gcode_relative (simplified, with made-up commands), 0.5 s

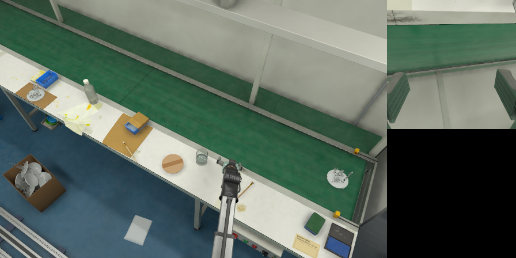R 912 344 116, 68 33 -66, -31 94 15, 96. Base. Camera 162 116 1454, 50 30 -81, 53 -85 1

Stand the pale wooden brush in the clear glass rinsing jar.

G91 G1 X-48.1 Y114.7 Z-4.7 A22.6 B17.8 C-11.6 S95.6
